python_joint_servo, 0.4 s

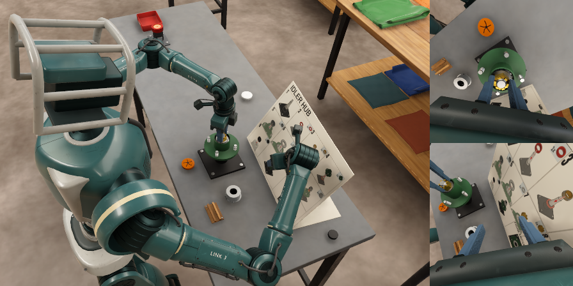R joints 52 34 -40 93 -106 85 -29, 540 -131 187, 20 52 -83, 93 -36 0, 72. L joints 82 29 -87 99 -97 90 -163, 450 90 147, 0 0 -100, 79 61 0, 29. Torso joints 469. Base. Camera -2 -623 1108, 33 55 -77, 87 -49 1
right.servo_j([0.911, 0.599, -0.690, 1.620, -1.842, 1.484, -0.501])
right.gripper.move(0.072)
left.servo_j([1.437, 0.513, -1.526, 1.729, -1.685, 1.570, -2.842])
left.gripper.move(0.029)
torso.move(0.469)
base.move(0.000, 0.000, 0.000)

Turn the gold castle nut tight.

left.servo_j([1.439, 0.514, -1.524, 1.725, -1.684, 1.572, -2.847])
left.gripper.move(0.043)
